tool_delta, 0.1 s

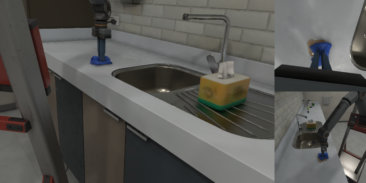R -182 307 1324, 0 100 0, 61 0 -79, 10. Camera 1193, 2 35 94, 100 -5 0

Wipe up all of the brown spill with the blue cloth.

R499479502501500500495
